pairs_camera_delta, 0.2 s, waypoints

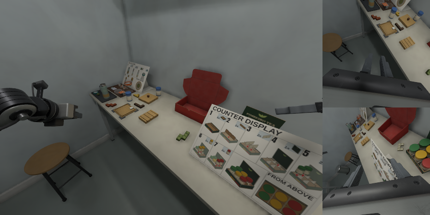R 401 11 348, -52 15 84, 85 2 52, 80. L -360 35 449, -10 19 98, 99 -7 11, 22. Base. Camera 1358, 0 -83 -56

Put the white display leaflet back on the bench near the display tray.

R: position x=-18 y=+5 z=-38 rotation rx=+2.8 ry=+5.8 rz=+1.3 | L: position x=+0 y=+0 z=+0 | base forward=+0 left=+0 turn_left=+0.0
